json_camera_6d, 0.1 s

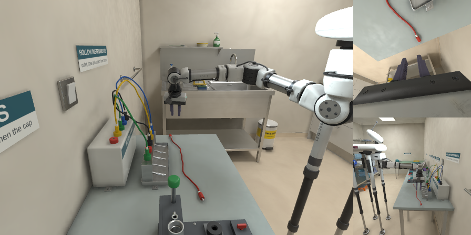R -4 -23 1049, 3 78 62, -99 -6 12, 26. Base. Camera 1325, 1 -94 -35
{"arm": {"position": [-0.004, -0.023, 1.049], "rotation": [-0.131, 0.622, -0.772, -0.991, -0.056, 0.123], "gripper": 0.026}, "base": [0.000, 0.000, 0.000]}

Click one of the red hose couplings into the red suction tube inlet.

{"arm": {"position": [-0.015, 0.010, 1.069], "rotation": [0.008, 0.697, -0.717, -1.000, -0.003, -0.015], "gripper": 0.026}, "base": [0.000, 0.000, 0.000]}
